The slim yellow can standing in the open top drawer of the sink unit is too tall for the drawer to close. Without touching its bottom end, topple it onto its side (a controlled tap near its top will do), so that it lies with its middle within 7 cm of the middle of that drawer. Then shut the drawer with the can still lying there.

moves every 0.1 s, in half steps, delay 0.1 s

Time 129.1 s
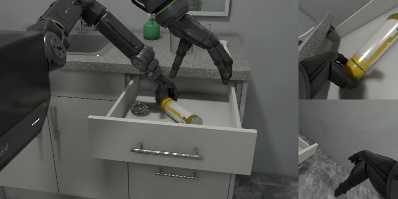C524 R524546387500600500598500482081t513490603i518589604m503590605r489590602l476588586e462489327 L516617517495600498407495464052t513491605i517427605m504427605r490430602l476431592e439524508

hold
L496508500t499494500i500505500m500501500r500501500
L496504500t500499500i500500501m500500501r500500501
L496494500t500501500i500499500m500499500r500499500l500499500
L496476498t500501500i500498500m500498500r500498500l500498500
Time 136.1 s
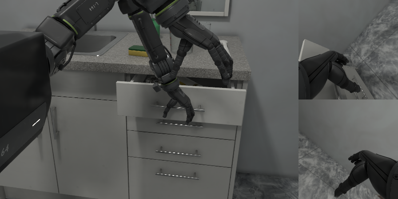C524 R525546387500600500598500482081t513490603i518589604m503590605r489590602l476588586e462489327 L525622495480597512404479518070t513502605i517419606m504419606r490419602l477418589e477510485

L515498587508494498500
L514498578508494498500l495497498
L512498572l495497498
L512498566506496498500
L510498560506496498500l496497498
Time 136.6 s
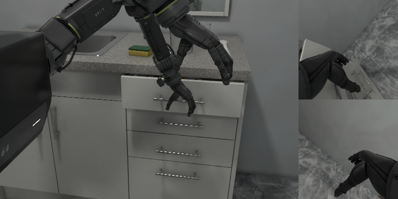C524 R525546387500600500598500482081t513490603i518589604m503590605r489590602l476588586e462489327 L528622509481597515403479514070t513502605i517419606m504419606r490419602l477419589e481513483

L508498554506496498500l496497498
L506498548l496497498
L507496542504496498500l496497497
L505496536504496498500l495497497
L505496528l495496497e498514512
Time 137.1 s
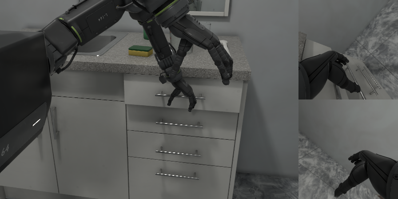C524 R525546387500600500598500482081t513490603i518589604m503590605r489590602l476588586e462489327 L530623520481597518403479512070t513502605i517419606m504419606r490419602l477419589e484517483

L503496522l495496497
L501496516502498498500l495496497
Ll496497497
Ll500499499
Ll502501500
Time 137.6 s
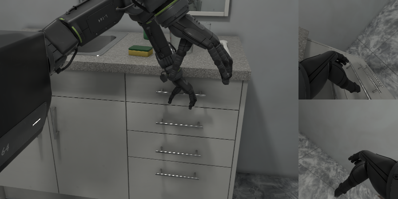C524 R525546387500600500598500482081t513490603i518589604m503590605r489590602l476588586e462489327 L531623523481596518403479511070t513502605i517419606m504419606r490419602l473417589e483519485

L498498498l503501500
hold
hold
hold
L496498486
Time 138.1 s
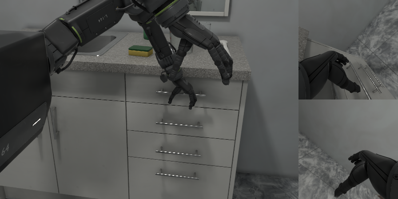C524 R525546387500600500598500482081t513490603i518589604m503590605r489590602l476588586e462489327 L531623523481596519403479511070t513502605i517419606m504419606r490419602l477421590e483519485

L493498470498502500500
L488496442496502500500
L483496417494504502500
L477494397492506502500
L476494387490506502500
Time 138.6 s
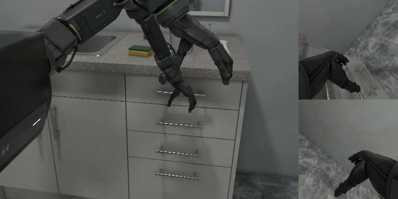C524 R525546387500600500598500482081t513490603i518589604m503590605r489590602l476588586e462489327 L529622512481597517403479513070t513502605i517419606m504419606r490419602l477421590e480514485

L477496395492506502500
L481496413492504502500
L486496444
L493498470496502502500
hold
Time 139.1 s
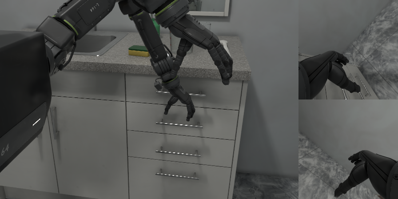C524 R525546387500600500598500482081t513490603i518589604m503590605r489590602l476588586e462489327 L526622497481597513404479516070t513502605i517419606m504419606r490419602l477421590e476510486

hold
hold
hold
hold
hold
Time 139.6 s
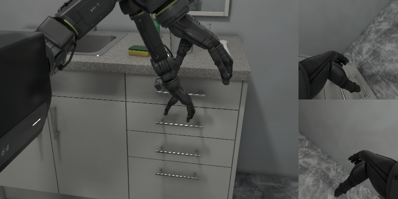C524 R525546387500600500598500482081t513490603i518589604m503590605r489590602l476588586e462489327 L526622496480597512404478517070t513502605i517419606m504419606r490419602l477421590e477510486

hold
hold
hold
hold
hold
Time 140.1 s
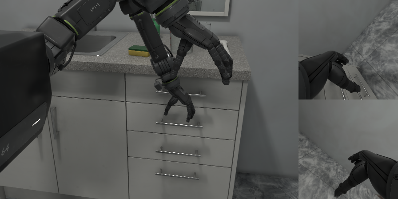C524 R525546387500600500598500482081t513490603i518589604m503590605r489590602l476588586e462489327 L526622496480597512404478517070t513502605i517419606m504419606r490419602l477421590e477510485

hold
hold
hold
hold
hold
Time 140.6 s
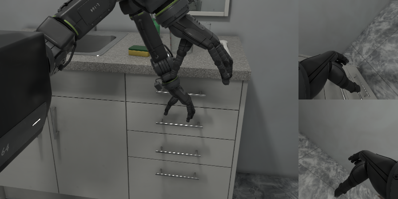C524 R525546387500600500598500482081t513490603i518589604m503590605r489590602l476588586e462489327 L526622496480597512404478517070t513502605i517419606m504419606r490419602l477421590e477510485

done
